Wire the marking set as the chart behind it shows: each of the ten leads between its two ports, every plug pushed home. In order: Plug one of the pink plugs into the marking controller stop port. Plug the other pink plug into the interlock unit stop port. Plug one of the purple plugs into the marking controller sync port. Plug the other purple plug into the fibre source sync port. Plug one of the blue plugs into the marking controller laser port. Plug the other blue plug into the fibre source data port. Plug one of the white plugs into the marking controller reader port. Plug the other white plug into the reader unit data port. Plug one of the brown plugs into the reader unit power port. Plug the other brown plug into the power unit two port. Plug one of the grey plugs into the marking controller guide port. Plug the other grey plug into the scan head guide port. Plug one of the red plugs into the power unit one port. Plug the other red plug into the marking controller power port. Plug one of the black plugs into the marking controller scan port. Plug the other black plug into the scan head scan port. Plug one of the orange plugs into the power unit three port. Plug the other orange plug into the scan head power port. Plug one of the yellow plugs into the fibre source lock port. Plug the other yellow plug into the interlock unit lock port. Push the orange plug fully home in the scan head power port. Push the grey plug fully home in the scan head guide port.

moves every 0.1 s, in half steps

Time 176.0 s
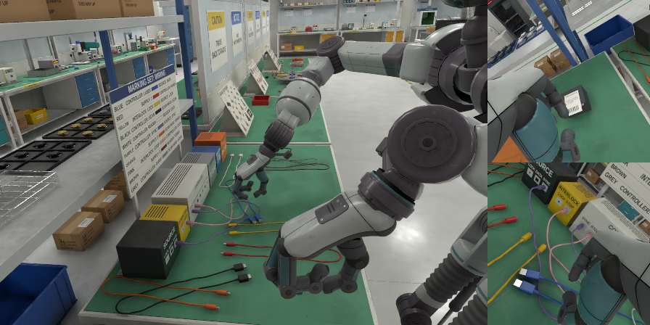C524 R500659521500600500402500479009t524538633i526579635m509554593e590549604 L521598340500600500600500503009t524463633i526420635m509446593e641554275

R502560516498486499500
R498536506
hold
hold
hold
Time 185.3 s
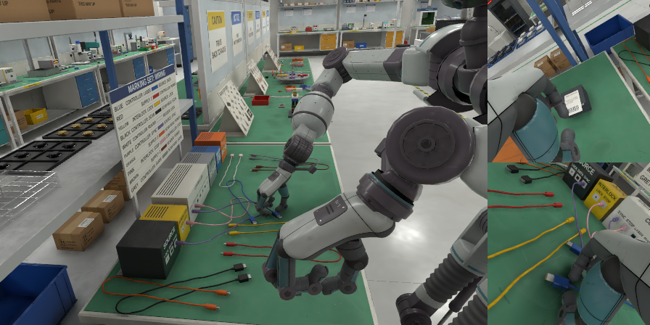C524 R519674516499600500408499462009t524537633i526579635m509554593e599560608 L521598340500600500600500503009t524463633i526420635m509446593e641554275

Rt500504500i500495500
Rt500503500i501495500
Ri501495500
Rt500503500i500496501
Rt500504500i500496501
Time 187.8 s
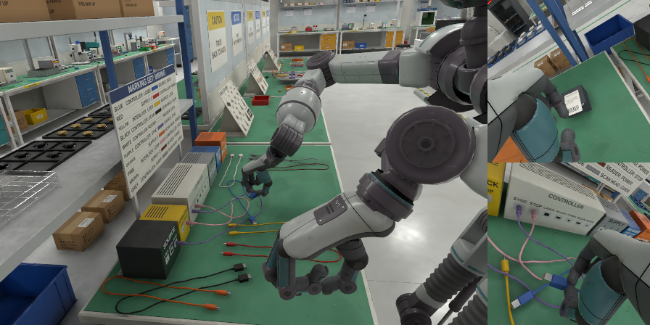C524 R504654518500600499428501570000t524546633i528567635m509556579e578561595 L521598340500600500600500503009t524463633i526420635m509446593e641554275

R468498500503570499500e434524443
R468500500503568499500e439526443
R468502500503568499500e444528445
R465500501503568499500e449530445
R462504502503568499500e453530445
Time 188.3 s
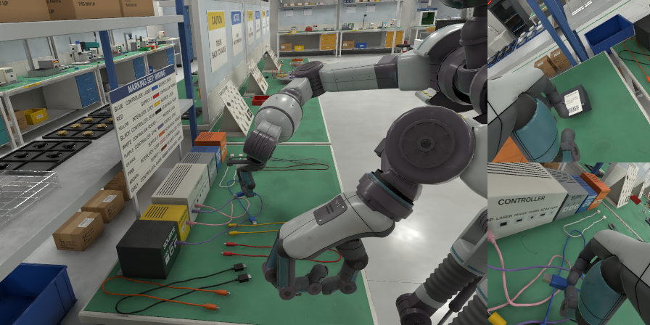C524 R497654518500600499476501597000t524546633i528567635m509556579e564568582 L521598340500600500600500503009t524463633i526420635m509446593e641554275

R461508501503568499500e456532443
R456512502503564499500e456518443
R456520502501554498500e457504446
R457522504501542498500e465502453
R468522504502524501500e477508465
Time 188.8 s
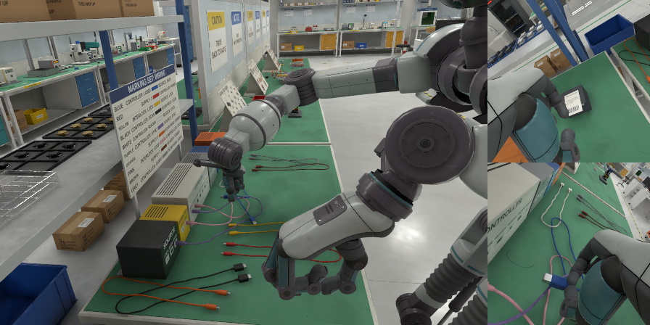C524 R485658519501600499530500595000t524546633i528567635m509556579e554572569 L521598340500600500600500503009t524463633i526420635m509446593e641554275

R480520503502510501500
R488508502
hold
hold
hold
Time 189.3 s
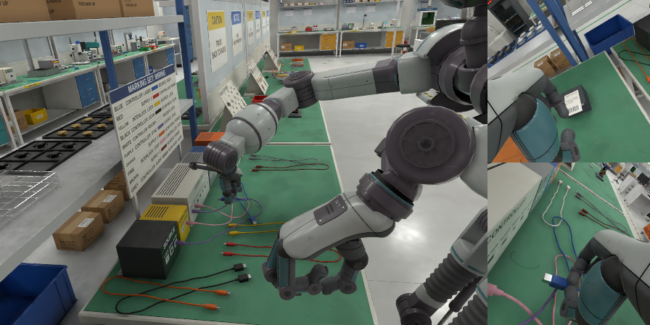C524 R483660519500600500532500595000t524546633i528567635m509556579e552573566 L521598340500600500600500503009t524463633i526420635m509446593e641554275

R488502502499500502500
R477506504500498504500
R463510507501498507500
R453512509501498507500
R451510508501498509500
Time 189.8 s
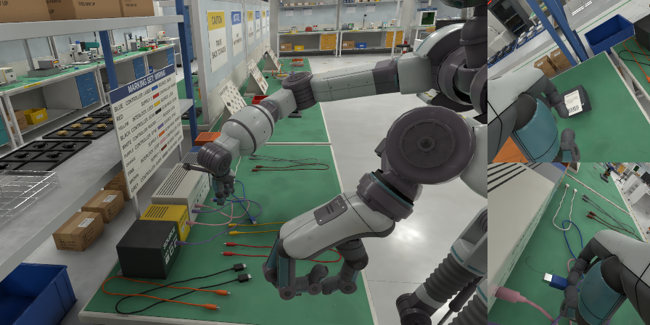C524 R474662521496600501531501595000t524546633i528567635m509556579e551574563 L521598340500600500600500503009t524463633i526420635m509446593e641554275

R458510507501498509500e489498485
R472508506
R481504503500500504500
R491500501
hold
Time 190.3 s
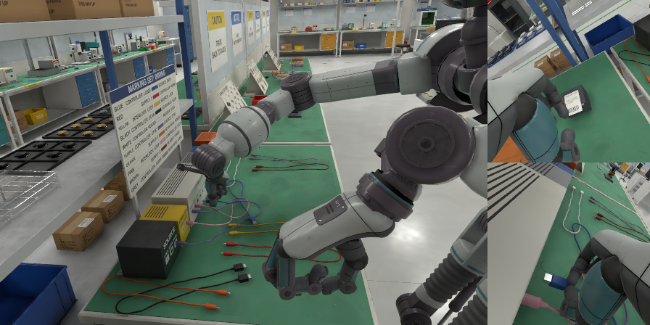C524 R468663522492600501530501595000t524546633i528567635m509556579e549574560 L521598340500600500600500503009t524463633i526420635m509446593e641554275

hold
R496500500
R491500501
R485500500
R481500503502500501500
R479500504
